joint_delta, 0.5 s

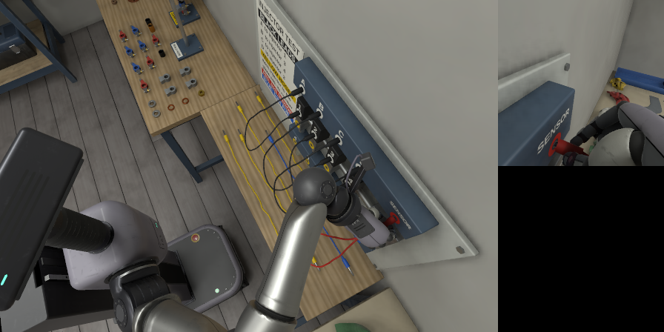R joints 132 42 69 87 67 98 -43, 591 -251 1232, 64 -1 -77, -1 -100 0, 0, tips 11 32 103, 13 51 105, 6 38 53, -8 36 47. Torso joints 776. Base. Camera 342 -254 1819, 10 38 -92, 89 -44 -8

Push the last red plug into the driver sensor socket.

R508441420533390531482499t506525487i505473486m500500500r500499500
